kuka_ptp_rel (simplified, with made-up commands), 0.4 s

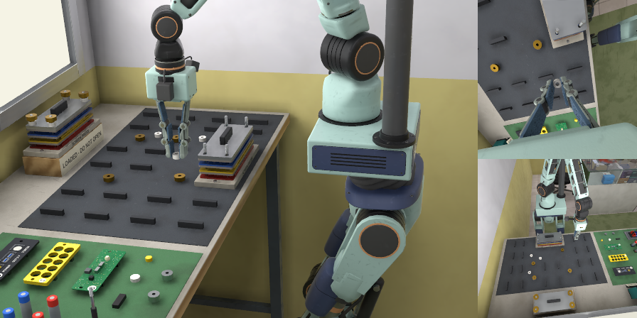R joints -48 18 -22 119 9 44 -70, 387 197 135, 1 0 -100, -100 -2 -1, 18. Torso joints 393. Base. Camera -194 1584 776, 27 -87 -41, -96 -28 -5

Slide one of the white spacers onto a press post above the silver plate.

PTP_REL {A1 1.87, A2 -12.37, A3 -2.85, A4 13.36, A5 -5.99, A6 -1.99, A7 -1.37}
GRIP(12.8)
